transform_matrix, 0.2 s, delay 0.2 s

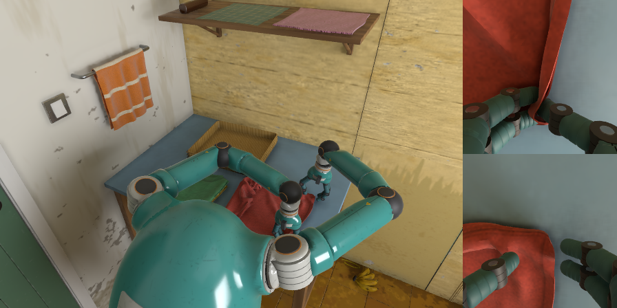R 585 -155 814, 1 14 -99, 16 -98 -14, 39, tips 0 -29 145, 12 28 147, -12 27 147. L 334 -143 796, -1 -1 -100, -4 -100 1, 0, tips 0 4 142, 12 -7 144, -12 -6 144. Base. Camera -355 -358 1718, 68 42 -60, 50 -87 -4
right matrix: 0.987 0.162 0.006 0.585 0.160 -0.977 0.140 -0.155 0.028 -0.137 -0.990 0.814; gripper: 0.039; thumb: 0.000 -0.029 0.145; index: 0.012 0.028 0.147; middle: -0.012 0.027 0.147
left matrix: 0.999 -0.036 -0.008 0.334 -0.036 -0.999 -0.010 -0.143 -0.007 0.011 -1.000 0.796; gripper: 0.000; thumb: 0.000 0.004 0.142; index: 0.012 -0.007 0.144; middle: -0.012 -0.006 0.144
base: 0.000 0.000 0.000

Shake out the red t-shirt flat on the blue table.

right matrix: 0.986 0.167 0.004 0.585 0.165 -0.976 0.140 -0.154 0.027 -0.138 -0.990 0.809; index: 0.012 0.028 0.146; middle: -0.012 0.028 0.147
left matrix: 0.999 -0.035 -0.007 0.334 -0.036 -0.999 -0.011 -0.144 -0.007 0.011 -1.000 0.795; thumb: 0.000 -0.020 0.126; index: 0.012 0.013 0.134; middle: -0.012 0.013 0.134
